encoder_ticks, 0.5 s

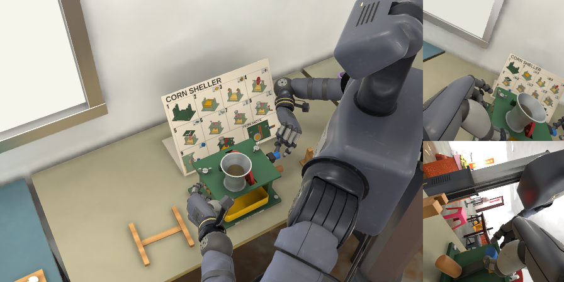R joints -13 42 -6 91 114 -102 -147, 257 -235 934, 8 77 -63, -71 49 50, 15, tips 15 26 124, 15 68 125, 7 44 74, -10 40 66, -21 39 60. L joints 11 64 -57 131 7 -14 106, 349 68 1042, -8 -86 -50, -100 9 -1, 54, tips 14 0 125, 15 -94 126, 6 -44 74, -10 -41 66, -21 -39 60. Torso joints 860. Base. Camera 65 708 2071, 27 -59 -76, -90 -43 1
1898,2526,1978,3084,3350,887,377,15,15,26,124,15,68,125,7,44,74,-10,40,66,-21,39,60,2169,2774,1394,3537,2124,1886,3257,54,14,0,125,15,-94,126,6,-44,74,-10,-41,66,-21,-39,60,860,0,0,2048

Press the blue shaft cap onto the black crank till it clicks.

1890,2528,1981,3082,3349,885,369,4,15,33,124,15,59,125,6,44,73,-10,40,67,-21,39,60,2168,2774,1395,3537,2124,1886,3257,54,15,0,125,15,-93,125,6,-44,74,-10,-41,66,-21,-39,60,860,0,0,2048
